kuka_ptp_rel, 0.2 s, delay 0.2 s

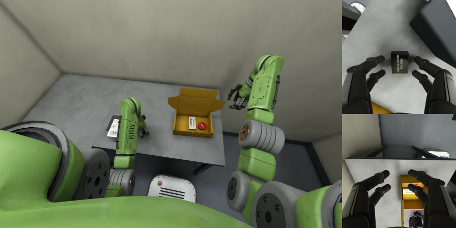R joints 11 16 73 18 134 141 -68, 587 -265 177, -1 14 -99, -100 -8 0, 40, tips 19 -28 147, 18 28 147, -18 28 147, -18 -28 147. L joints 10 -37 64 80 129 136 -16, 389 251 35, 0 0 -100, 70 71 0, 63, tips 18 40 146, 18 -39 146, -18 -40 146, -18 40 147. Torso joints 764. Base. Head 10 58. Camera 101 12 746, 52 9 -85, 17 -98 0

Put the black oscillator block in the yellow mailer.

R: PTP_REL {A1 0.00, A2 -0.05, A3 0.05, A4 0.01, A5 -0.01, A6 0.02, A7 -0.01}
R: GRIP(40.2)
L: PTP_REL {A1 0.03, A2 0.01, A3 -0.13, A4 0.01, A5 0.14, A6 -0.21, A7 0.11}
L: GRIP(63.5)
